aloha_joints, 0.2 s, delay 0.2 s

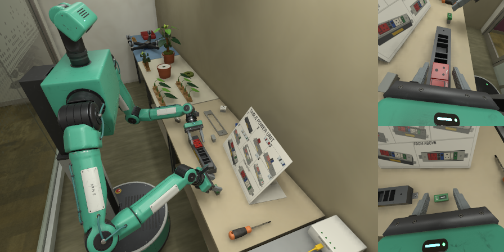R joints 2 45 -26 114 -158 51 28, 556 -293 80, 69 17 -70, 24 -97 0, 60. L joints 10 9 -16 96 59 -78 117, 531 35 63, 11 -79 -60, -99 -15 2, 60. Torso joints 734. Base. Camera 362 -911 942, 10 78 -62, 99 -16 -4
[0.172, 0.155, -0.285, 1.668, 1.037, -1.366, 2.036, 0.55, 0.036, 0.789, -0.445, 1.998, -2.763, 0.883, 0.486, 0.55, 0.734, 0.000, 0.000, 0.000]

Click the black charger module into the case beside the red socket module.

[0.382, 0.258, -0.349, 1.475, 1.291, -1.696, 1.732, 0.55, 0.036, 0.789, -0.445, 1.998, -2.763, 0.882, 0.486, 0.55, 0.734, 0.000, 0.000, 0.000]
